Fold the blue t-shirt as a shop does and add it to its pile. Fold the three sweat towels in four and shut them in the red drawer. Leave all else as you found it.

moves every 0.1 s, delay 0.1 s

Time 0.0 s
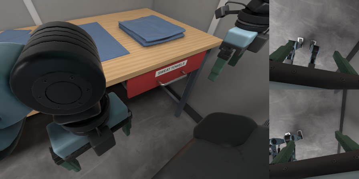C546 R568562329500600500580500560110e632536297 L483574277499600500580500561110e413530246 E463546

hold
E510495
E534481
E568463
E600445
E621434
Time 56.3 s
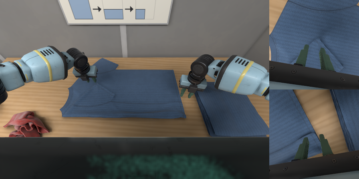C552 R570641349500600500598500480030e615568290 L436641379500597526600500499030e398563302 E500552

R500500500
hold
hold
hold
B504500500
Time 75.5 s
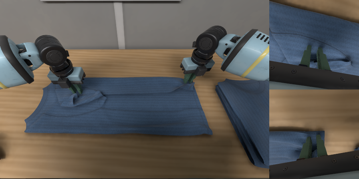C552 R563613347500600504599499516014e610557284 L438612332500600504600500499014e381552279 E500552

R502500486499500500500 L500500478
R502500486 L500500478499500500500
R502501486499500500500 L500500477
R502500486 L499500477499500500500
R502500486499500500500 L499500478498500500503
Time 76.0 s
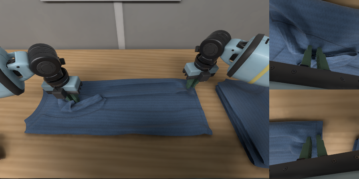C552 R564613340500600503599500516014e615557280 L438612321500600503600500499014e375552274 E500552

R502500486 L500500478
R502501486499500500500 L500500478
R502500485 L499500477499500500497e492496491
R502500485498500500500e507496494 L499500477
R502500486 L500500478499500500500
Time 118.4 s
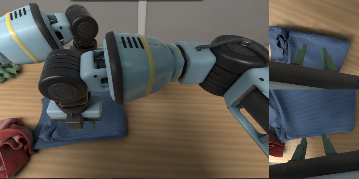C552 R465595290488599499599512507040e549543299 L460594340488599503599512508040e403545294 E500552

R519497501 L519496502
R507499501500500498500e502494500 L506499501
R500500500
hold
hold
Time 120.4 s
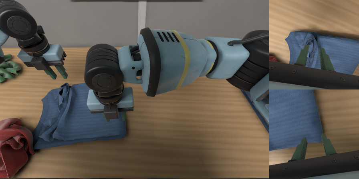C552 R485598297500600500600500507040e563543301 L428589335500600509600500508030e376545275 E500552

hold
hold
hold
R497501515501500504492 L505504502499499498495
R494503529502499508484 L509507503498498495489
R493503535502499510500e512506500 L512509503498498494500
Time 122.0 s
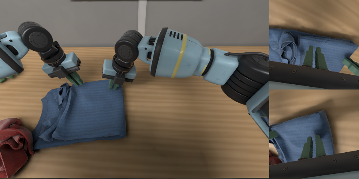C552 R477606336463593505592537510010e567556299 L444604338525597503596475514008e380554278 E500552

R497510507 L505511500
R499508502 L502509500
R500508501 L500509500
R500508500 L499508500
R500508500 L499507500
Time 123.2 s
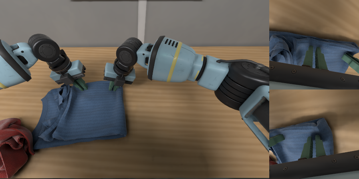C552 R476612338462592505592538511009e565559299 L445610338525597503596474514008e381557278 E500552

R500504500
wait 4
R500505500
R500506500
R500506500
hold
hold
L494501500
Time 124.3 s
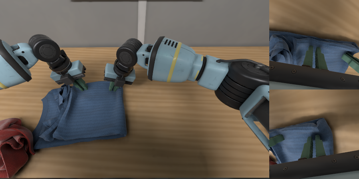C552 R476613338462592506592538511009e565559299 L445610338525597503596474514008e381557278 E500552

L488501499
R500506500 L485501498
L485500498
L486500498
L486501498
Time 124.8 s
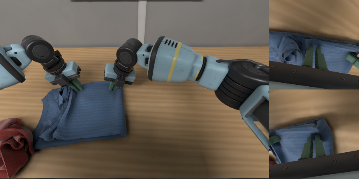C552 R476613338462592506592538511009e565559299 L439610337526597503596474514008e377557274 E500552

L486501499
L485501499
L485501498e492495492
L484501498
L484500499
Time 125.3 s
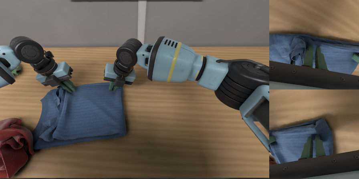C552 R476613338461592506592538511009e565559299 L431610336526597503596474514008e373555271 E500552

L483501499
L485501498
L486501498
L486500499
L486501499
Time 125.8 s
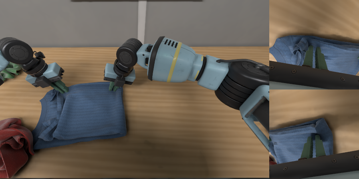C552 R476613338461592506592538511009e565559299 L424610335526597503596474514008e370555266 E500552

L491501499
hold
hold
hold
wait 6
L491501499500500501500
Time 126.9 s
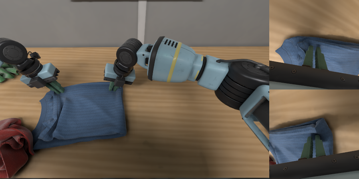C552 R476613338461592506592538511009e565559299 L421610334526597503596474514008e369554265 E500552

L483502498
L480502498500500502500
L481502498
L481501498500500502500
L481501498
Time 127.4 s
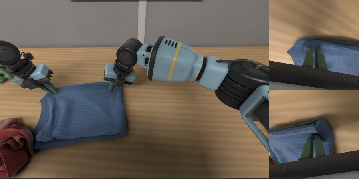C552 R476613338461592506592538511009e565559299 L412611333523597504596477514008e366554261 E500552

L481501498499500502500
L483500498
L489490498500500501500
L496480496
L500474496e496488495
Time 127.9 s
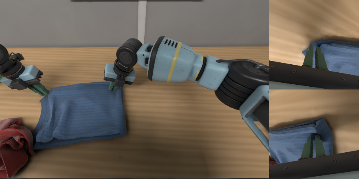C552 R476613338462592506592538511009e565559299 L404608331521598503597479514008e364552258 E500552

L500476496
L501485498
hold
hold
hold
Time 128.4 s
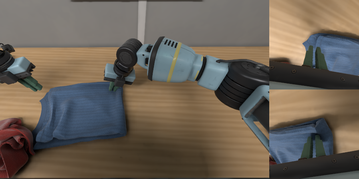C552 R476613338462592506592538511009e565559299 L404600330521598503597479514008e363549257 E500552

hold
hold
L500501502
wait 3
R501496499 L508498494
R501485497 L516496487
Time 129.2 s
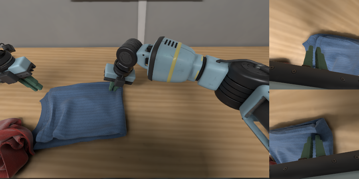C552 R476613338462592506592538511009e566558299 L405600330521598503597479514008e363549257 E500552

R501479495 L520495483
R500479491 L521496482
R501486483499500500500 L523499480
R502493475498500500500 L525501478500500499500
R503498469497500500500e512497500 L526502476500500498500
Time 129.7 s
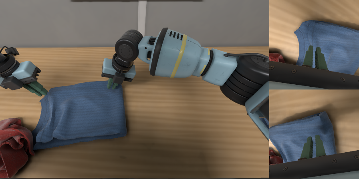C552 R477604331462592504592538510010e569555299 L418599319521598504597479514008e362549254 E500552

R502500465497500499500 L526503475500500498500
R502501464498500499500 L527504475500500498500
R502501465498500500500 L527503476e499499499
R503502465497500500500 L527503476500500498500e500499500
R503502465497500500500 L526503476e501502501
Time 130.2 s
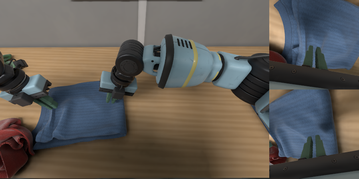C552 R478604313462593501592538508010e575555299 L431600307523597504596477514008e361549252 E500552

R502502467497500500500 L525505477499500498500e501502503
R502504472 L522506479e502504504
R501507481498499499500 L516508485500500499500e502505503
R500509489 L510511492
R500512495 L505514496
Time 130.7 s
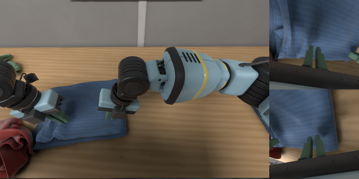C552 R478606299463593497593537507010e576557298 L442603296525597504596474514008e362551254 E500552

R500513499 L504514497
R500514499 L504514497
R500512499 L503513497
R500507500 L501508498
hold
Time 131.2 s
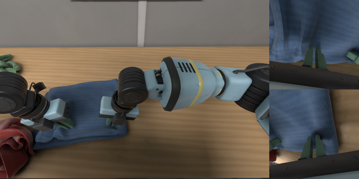C552 R478612298463593497593537507010e576561297 L444610294526597504596474514008e363554255 E500552

R500501499500500500497
hold
hold
R499501500500500500506
hold
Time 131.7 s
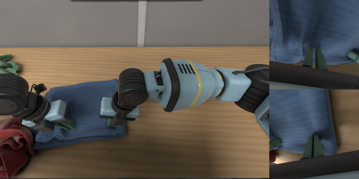C552 R479613298463593497593537507004e576561297 L444610294526597504596474514008e363554255 E500552

hold
hold
R500502500
R500503500
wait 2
R500504500
hold
R500504500
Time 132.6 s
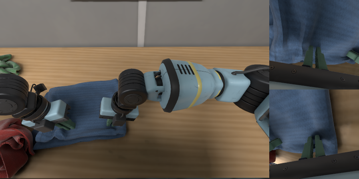C552 R478613298463593497592537507007e576561297 L444610295526597504596474514008e363554255 E500552

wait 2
L494501500
L488501499
R500504500 L485501498
L485500497
L486500498
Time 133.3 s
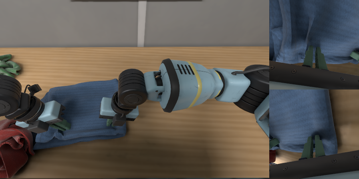C552 R478613298463593497592537507007e576561297 L438611294526597504596474514008e360552249 E500552

L486501498
L485501499
L485500498
L486501498500500501500
L486501498499500503500
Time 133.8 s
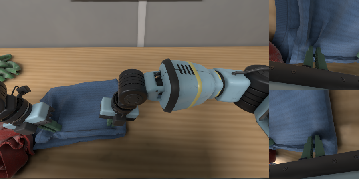C552 R478613298463593497592537507007e576561297 L430611292525597504596475514008e357550242 E500552

L485501499499500504500
L485501499499500503500
L485501498499500503500
L486501499500500504500
L486501499500500504500
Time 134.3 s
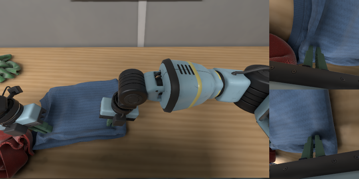C552 R478613298463593497592537507007e576561297 L422611292518598503597482514008e356548238 E500552

L485501498499500503500
L485501498499500503500
L486499500500500503500
L492491503500500503500
L498482506499500503500
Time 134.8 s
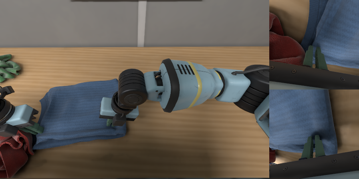C552 R478613298463593497592537507007e576561297 L416610291513599502598486515008e355547235 E500552

L501477507
L502477507500500502500
L501477507500500503500
L501479507
L501488505
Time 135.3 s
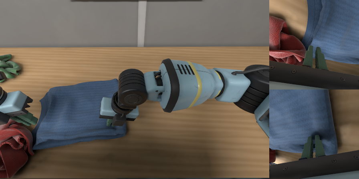C552 R478613298463593497592537507007e576561297 L416597295509600502598491515008e356546240 E500552

L500496502500500501500
hold
hold
hold
R500503500 L501500503500504500500e502497505
R501501500500500499505 L502500507500508500504
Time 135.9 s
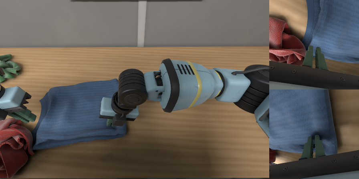C552 R478613298463593497593537507007e576561297 L417596296508600501599492512008e357546242 E500552

R501499500500500497500 L503499511500513501500
R501497499500499496504 L504498512500516502503
R502495499501499496500 L504497513501517502500
R502494500501499496500 L504498514501518501503
R501494499500499496500 L503498514501518501500
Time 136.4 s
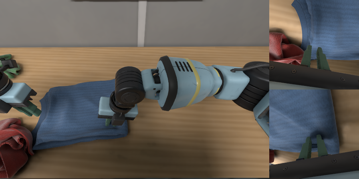C552 R479611298468595498594532509016e573558298 L418595301506600500599494487018e359546249 E500552

R500493499500499497505 L503498514501518501503
R501493500501499497500 L504498513501518502500
R501493500501499496503 L504498513501518502503
R501494499500499496500 L504498514500518502500
R500493499500499496503e494489502 L504498514500517501503
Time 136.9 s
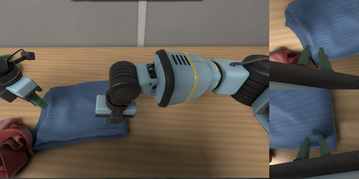C552 R479607297475597498596525511024e570554299 L420594309504600500589497454024e363548257 E500552

R501494499500499496500 L504498513501517501500
R501494499501499496503 L504498513501518502500
R501495499501499497500 L506498513501518502500e508497514
R502495499500499497503 L507499514501518501505
R502496499500499497500 L508499513501518501500
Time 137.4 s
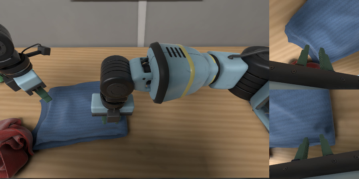C552 R480604297481598498597519513033e567550300 L423593316501600500569499427032e368547264 E500552

R501497499500500497503 L509499513500517501500
R502499499500500497500 L511500513500517500500
R502500499501499497503 L513501512500518500505
R502500498501499497500 L514501512500518500500
R502500498500500497503 L514501512500518500500
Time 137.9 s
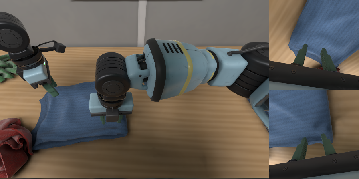C552 R481603296487599498598513514039e565548300 L429593323500600500540500409037e374548272 E500552

R502500498500500497500 L513501512501518500500
R502500498501499497504 L513501513501518500505
R503500498501499497500 L514500513500517500500
R503500499500499498503 L514500512500517500500e513496513
R502500498500500498500 L514501512500518500500
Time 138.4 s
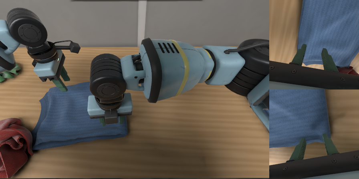C552 R482603295492600499599508515049e564547300 L437593330500600500508500400042e381548279 E500552

R502500498500500497503 L514501512500518500504
R502500498501499497500 L514501512500518500500
R502500499501499497503 L513501512501518500503
R502500499500500497500 L514501511501518500500
R502500499500500498500 L515502510500517500500
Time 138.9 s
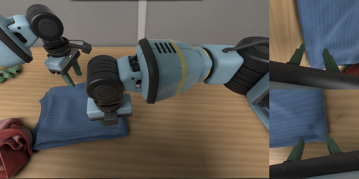C552 R483603294497600500599503516055e561546300 L444593336500600500474500403049e388548285 E500552

R502500499500499498500 L515503509500517500500
R501501499 L515504508500518500500
R500501499 L516504506500518500500
R500501499 L517505505500518500503
R501501499 L518505503500518500500
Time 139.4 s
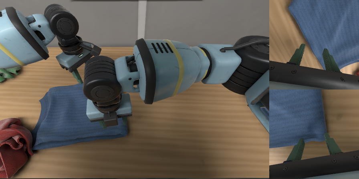C552 R484603294500600500599500517055e561545300 L453595340500600500443500418050e396549290 E500552

L518506502500518499500e513499507
L518506502501518499500
R500501500 L518505503501517500500
L517507503500517500500
L518506503500518500503
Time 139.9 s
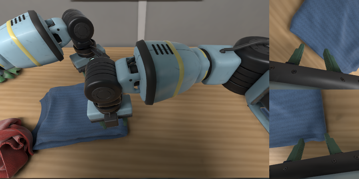C552 R484604294500600500599500517055e561546301 L462599342500600500419500441052e403550294 E500552

R500501499 L518506502500518500500
L518505502500518500500
R501501500 L518506503500518500500
R501501500 L517506503500517500500
L514505502500514500500
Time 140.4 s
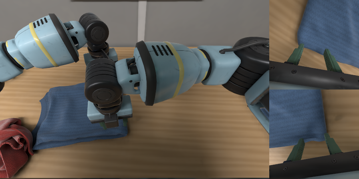C552 R484604294500600500599500517055e561546300 L472602343500600500404500472055e412551297 E500552

L510503501501510500500
hold
L501500500500501500500
L500500500
hold
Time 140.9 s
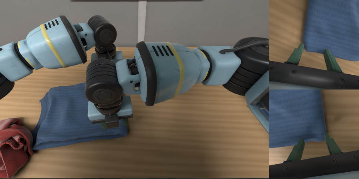C552 R484604293500600500599500517055e561546300 L476603344500600500401500484055e414552298 E500552

hold
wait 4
R503504501501501500500 L504504495500501500500
R506508501 L508508492
R507510501500501500500 L510511490500501500500
R506510502 L510510491
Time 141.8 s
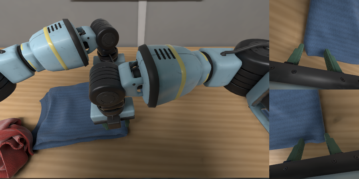C552 R486607294500600500599500515055e563548300 L478606341500600500401500485055e415553298 E500552

R504509501 L507509495e502502500
R501508500 L503508498500501499500e500501500
R500508500 L500508500
R500508500 L499508500500500500500
R500508500500501500500 L500508500
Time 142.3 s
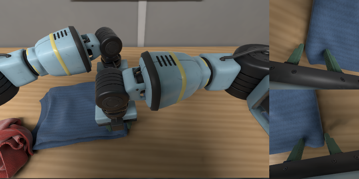C552 R487612294500600500599500515055e564550300 L480611339500600500401500485055e415555298 E500552

R500508500 L501508500
L500505500
R500502500
hold
hold
R501501501500500499494 L501501500500500500494
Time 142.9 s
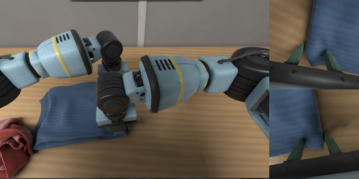C552 R487614294499600500599500514055e564551300 L480612340500600500401500485055e415556297 E500552

R502501501500500499487 L502501500500500500487
R503501500e501497500 L503501500
R504501500500500500492e502497500 L503501501500500500492
R504501501e502499500 L504501501
R504501501500500500493e503500500 L503501501500500499493
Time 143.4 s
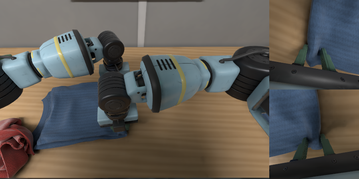C552 R488614294500600500599500514034e565551300 L481613340499600500401499485035e417556298 E500552

R504501501 L503501501
R503501501500500499493 L503501501500500500492
R503501501
R503501500500500500492 L503501500500500500493
R503501500 L503501500
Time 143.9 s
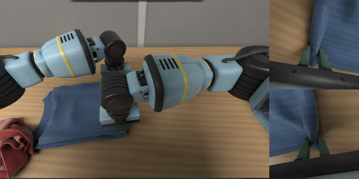C552 R490614295500600500599500514015e567551300 L483613340499600500401500485015e418556298 E500552

R503501501500500500494 L503501501500500499492
R503501501 L503501501
R503502501500500499495 L503501501499500500495
R503502501500500499495 L503501501500500500495
R504502501 L502501501500500500500
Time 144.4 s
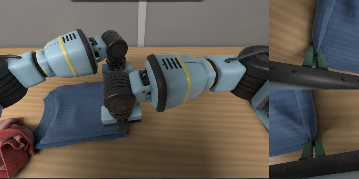C552 R491613295500600500599500514008e568550300 L484613340500600500401500486009e420556299 E500552

L501501500
hold
hold
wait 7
R500496500 L499495500
R498489499 L497487500
